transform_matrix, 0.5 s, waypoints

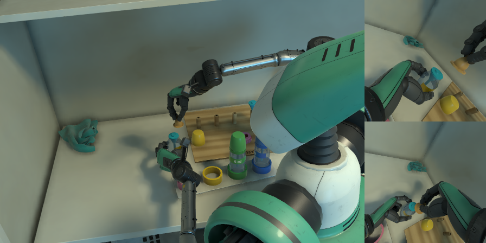R 571 -173 203, 9 10 -99, 99 5 9, 2, tips 16 37 125, 23 52 124, 7 56 126, -10 42 56, -22 41 51. L 589 -162 70, 40 -86 -33, -91 -42 0, 45, tips 16 -15 124, 24 -74 125, 7 -76 125, -10 -43 56, -22 -42 51. Base. Camera -126 545 883, 56 -60 -57, -76 -65 -6
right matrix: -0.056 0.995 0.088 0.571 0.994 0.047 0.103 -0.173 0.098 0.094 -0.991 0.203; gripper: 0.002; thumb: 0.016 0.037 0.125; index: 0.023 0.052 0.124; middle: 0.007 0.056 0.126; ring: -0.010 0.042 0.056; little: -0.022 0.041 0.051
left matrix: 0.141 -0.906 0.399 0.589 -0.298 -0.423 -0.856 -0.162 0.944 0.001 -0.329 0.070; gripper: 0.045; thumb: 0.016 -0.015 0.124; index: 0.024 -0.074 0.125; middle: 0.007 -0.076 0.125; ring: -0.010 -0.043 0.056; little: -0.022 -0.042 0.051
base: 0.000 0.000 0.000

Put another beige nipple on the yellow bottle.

right matrix: -0.121 0.989 0.090 0.584 0.988 0.110 0.112 -0.159 0.100 0.102 -0.990 0.185; gripper: 0.000; thumb: 0.014 0.042 0.123; index: 0.023 0.053 0.125; middle: 0.006 0.050 0.123; ring: -0.010 0.043 0.056; little: -0.022 0.042 0.051
left matrix: 0.152 -0.905 0.398 0.590 -0.302 -0.426 -0.853 -0.161 0.941 0.009 -0.338 0.062; gripper: 0.030; thumb: 0.015 -0.059 0.109; index: 0.022 -0.050 0.118; middle: 0.005 -0.053 0.117; ring: -0.010 -0.044 0.055
